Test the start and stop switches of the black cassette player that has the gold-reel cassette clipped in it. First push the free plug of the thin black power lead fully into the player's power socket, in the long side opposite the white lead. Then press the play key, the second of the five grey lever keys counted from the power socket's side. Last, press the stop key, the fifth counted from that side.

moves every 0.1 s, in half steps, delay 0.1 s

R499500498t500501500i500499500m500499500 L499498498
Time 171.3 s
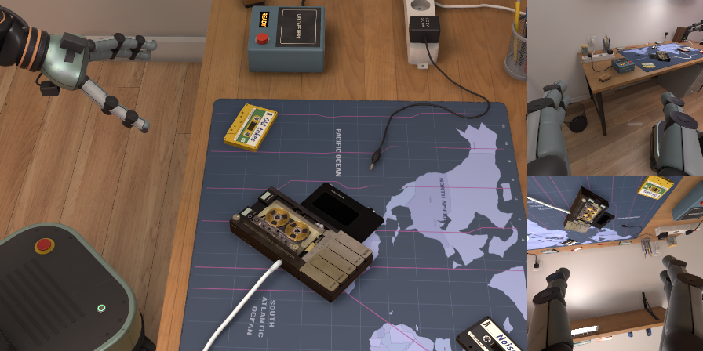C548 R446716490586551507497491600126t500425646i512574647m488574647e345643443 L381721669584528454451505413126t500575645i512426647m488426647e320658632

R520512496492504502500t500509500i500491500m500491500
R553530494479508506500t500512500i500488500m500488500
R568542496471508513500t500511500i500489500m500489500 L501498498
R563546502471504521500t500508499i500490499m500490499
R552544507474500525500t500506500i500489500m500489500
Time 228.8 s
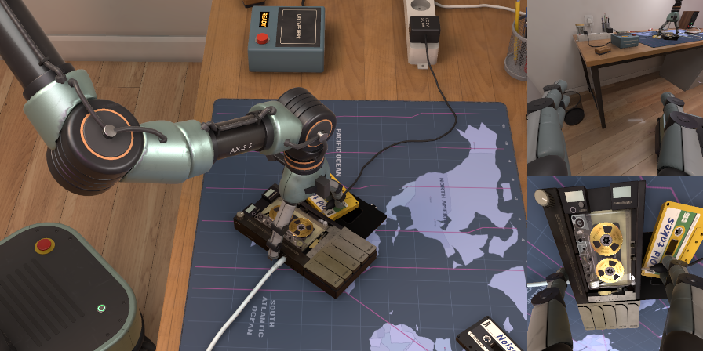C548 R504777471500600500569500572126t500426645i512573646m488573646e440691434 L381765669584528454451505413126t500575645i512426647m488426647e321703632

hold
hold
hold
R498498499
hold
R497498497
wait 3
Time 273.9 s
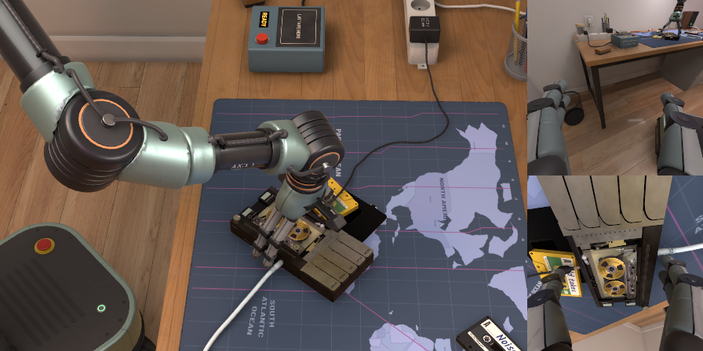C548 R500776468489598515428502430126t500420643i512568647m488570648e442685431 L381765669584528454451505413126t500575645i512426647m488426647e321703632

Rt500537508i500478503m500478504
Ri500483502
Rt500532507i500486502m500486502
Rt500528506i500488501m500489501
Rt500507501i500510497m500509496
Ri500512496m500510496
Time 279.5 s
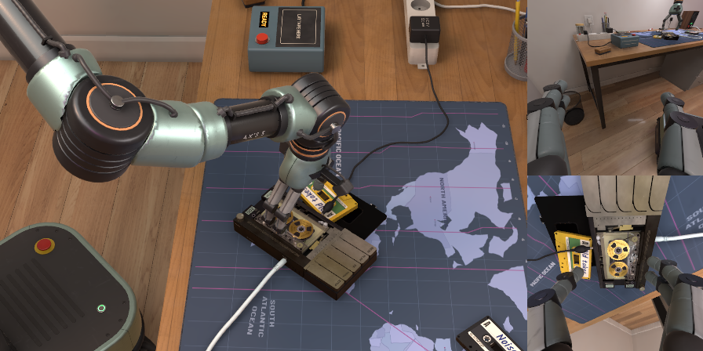C548 R503766475490599509440501420084t500448646i512550647m488549647e444683432 L381765669584528454451505413126t500575645i512426647m488426647e320703632

R512498555497470489500t500505500i500495500m500496500
R511498551495470491500t500499500i500497500m500496500
R512500553495470491500t500512500i500486499m500487499
R512500553495470489500t500503500i500499500m500499500
R512498553497470489500t500510499i500494500m500495500
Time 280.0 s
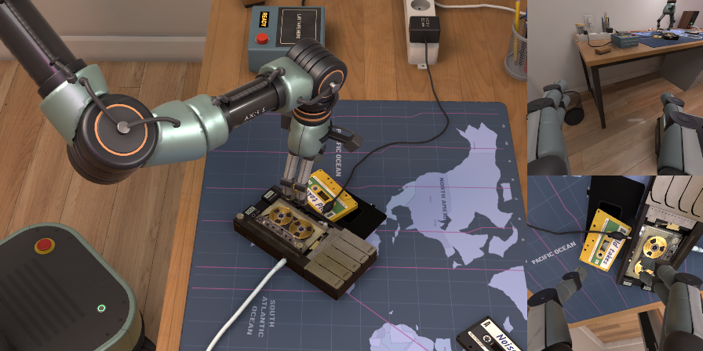C548 R507766490497600503465502406065t500456646i512539646m488538646e443698445 L381765669584528454451505413126t500575645i512426647m488426647e320703632

R508498539498450492500t500498499i500506500m500506500
R501498518498418494500t500497500m500505500
R498498501499400496500
R499500496498392499500
R499500498498392499500
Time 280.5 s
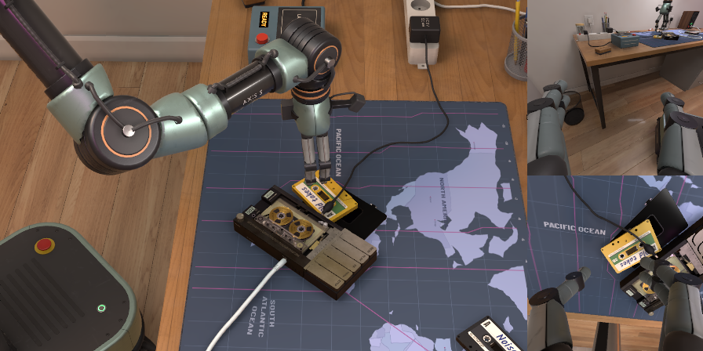C548 R508766497502600501532500405071t500455646i512543646m488543646e443702450 L381765669584528454451505413126t500575645i512426647m488426647e320703632

R498498499499392498500
R498498499499392498500
R498498499498392499500
R499498498498390499500
R500498500498392501500
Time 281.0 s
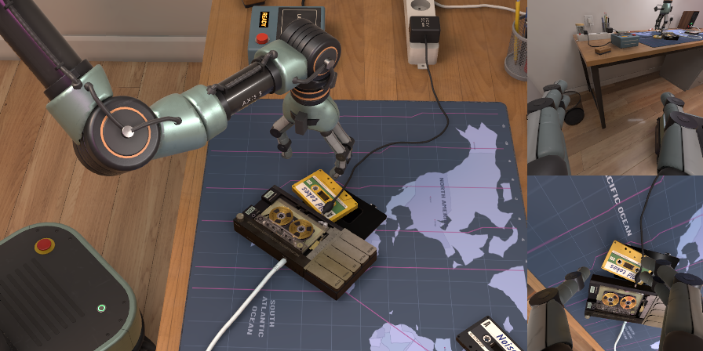C548 R508766497502600501597498477072t500455646i512544646m488544646e443702449 L381765669584528454451505413126t500575645i512426647m488426647e320703632

R500498500498392499500
R498500499499392498500
R497508497499420498500
R498520499500466500500
R498520501500492500500
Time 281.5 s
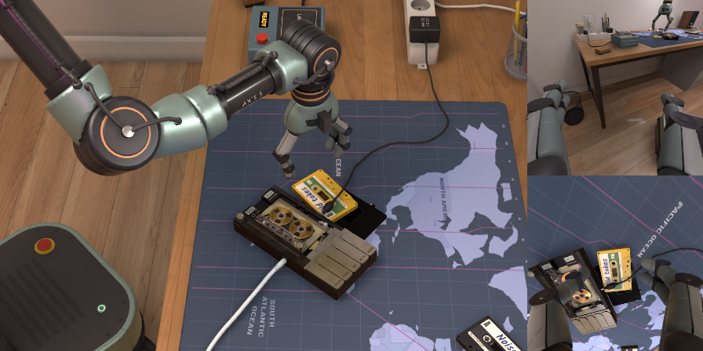C548 R508767497502600501581498559072t500455646i512544646m488544646e442703450 L381765669584528454451505413126t500575645i512426647m488426647e320703632

R500510500
hold
R498498499
hold
R498506499
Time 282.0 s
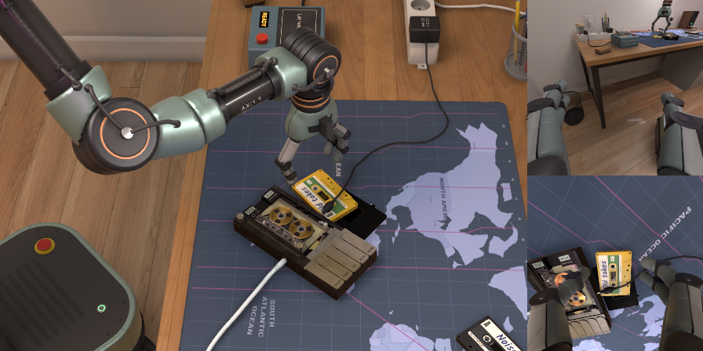C548 R508770497502600501580498560072t500455646i512544646m488544646e442704451 L381765669584528454451505413126t500575645i512426647m488426647e320703632

R500518500
R501524502
R501526502
R500524500
R499520498
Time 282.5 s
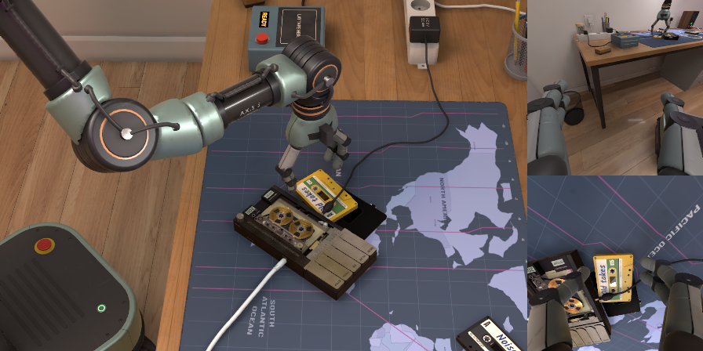C548 R509776497502600501580498560072t500455646i512544646m488544646e441707454 L381766669584528454451505413126t500575645i512426647m488426647e320703632

R499514498
R498512499
R498508499
hold
R497500497
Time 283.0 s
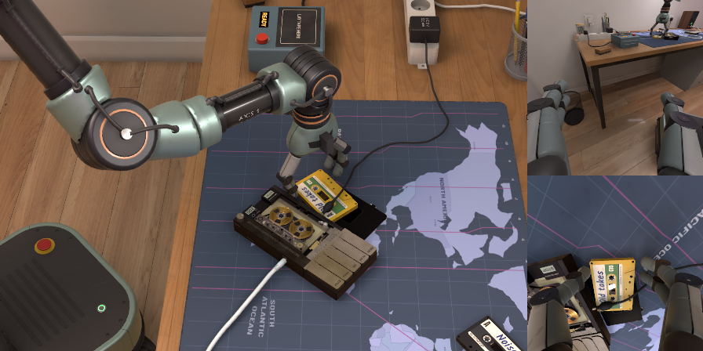C548 R509779497502600501580498560071t500456646i512544646m488544646e440708456 L381766669584528454451505413126t500575645i512426647m488426647e320703632

R497500497
Rt500500499i500499500m500499500
Rt500505500i500495500m500495500
R499500498500500500500t500505500
R499498498t500505500i500495500m500495500
Rt500505500i500495500m500495500
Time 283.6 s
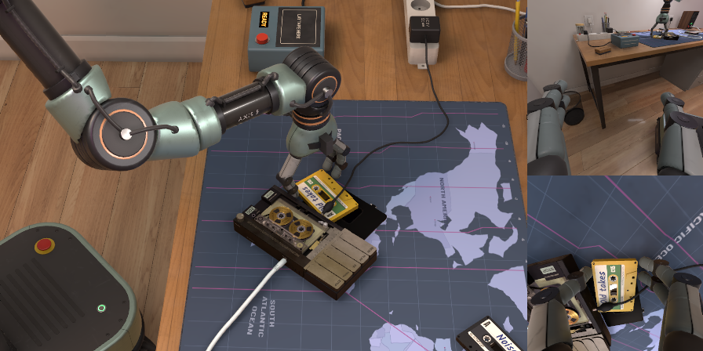C548 R509779497502600501580498560063t500460645i512540646m488540646e440708456 L381765669584528454451505413126t500575645i512426647m488426647e320703632

Rt500499500i500500501m500495500
Rt500502500i500498500m500498500
Rt500507499i500495499m500496499
Rt500513498i500492499m500493499
Rt500513498i500492499
Rt500513498i500491499m500491499
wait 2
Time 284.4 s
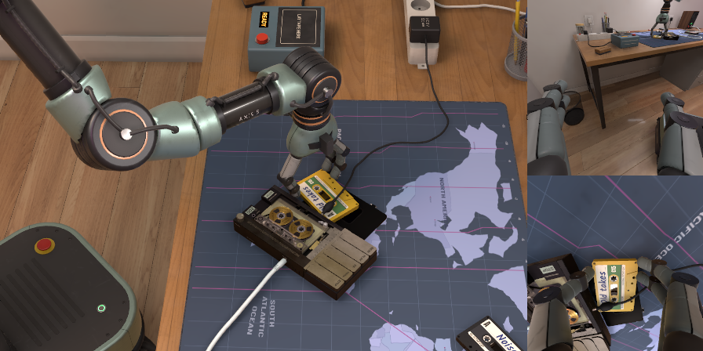C548 R509779497502600501580498560059t500462645i512538646m488538646e440708456 L381765669584528454451505413126t500575645i512426647m488426647e320703632

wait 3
R490498509
R483498520
R478498525
R479498527
R480498525
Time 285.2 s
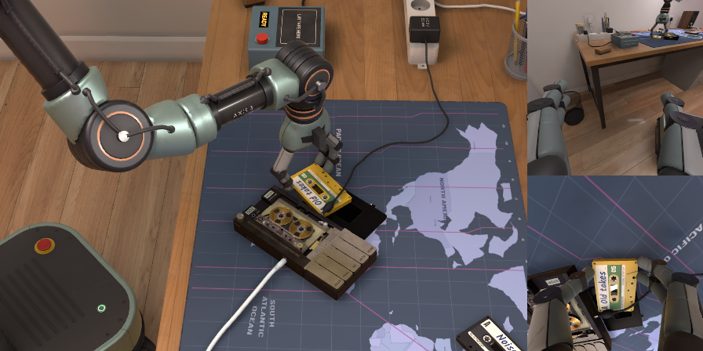C548 R505779502502600501580498560059t500462645i512538646m488538646e438710458 L381766669584528454451505413126t500575645i512426647m488426647e320703632

R480498525
R480498525
R480496525
R477486528
R477476528
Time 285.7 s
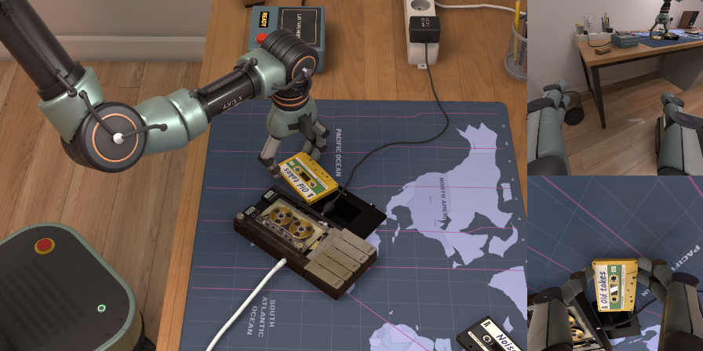C548 R500778509502600501580498560059t500462645i512538646m488538646e435713461 L381766669584528454451505413126t500575645i512426647m488426647e320703632

R484482517
hold
R499498498
hold
hold
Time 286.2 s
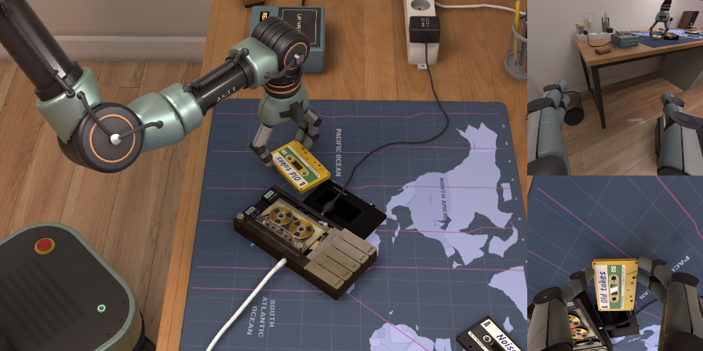C548 R498776512502600501580498560059t500462645i512538646m488538646e434714462 L381766669584528454451505413126t500575645i512426647m488426647e320703632

hold
R494488502500484500500
R489482505500470500500
R487486506500466500500
R487490506500464500500
R487494506500462500500
